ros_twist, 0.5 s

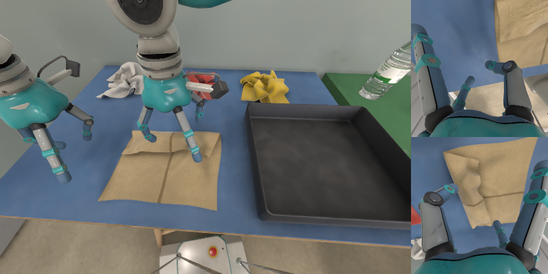R 379 18 95, -1 0 -100, -38 92 1, 91, tips 0 -54 123, 96 0 109, 0 50 123, -96 0 109. L 379 224 92, 0 0 -100, 29 -96 0, 32, tips 0 23 123, 95 0 110, 0 -23 123, -96 0 108. Base. Head -9 52. Camera 151 -11 343, 61 -9 -79, -15 -99 0

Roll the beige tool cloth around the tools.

right_twist: {linear: {x: -0.054, y: -0.024, z: 0.004}, angular: {x: 0.00, y: 0.00, z: -0.33}}
right_gripper: {position: 0.057}
right_thumb: {thumb_x: 0.000, thumb_y: 0.025, thumb_z: 0.000}
right_index: {index_x: 0.000, index_y: 0.000, index_z: 0.000}
right_middle: {middle_x: 0.000, middle_y: -0.035, middle_z: 0.000}
right_ring: {ring_x: 0.000, ring_y: 0.000, ring_z: 0.000}
left_twist: {linear: {x: -0.043, y: -0.026, z: -0.003}, angular: {x: -0.01, y: 0.00, z: -0.28}}
left_gripper: {position: 0.032}
left_thumb: {thumb_x: 0.000, thumb_y: 0.000, thumb_z: 0.000}
left_index: {index_x: 0.000, index_y: 0.000, index_z: 0.000}
left_middle: {middle_x: 0.000, middle_y: 0.000, middle_z: 0.000}
left_ring: {ring_x: 0.000, ring_y: 0.000, ring_z: 0.000}
cmd_vel: {linear: {x: 0.000, y: 0.000}, angular: {z: 0.000}}
head: {pan: 0.00, tilt: 0.00}
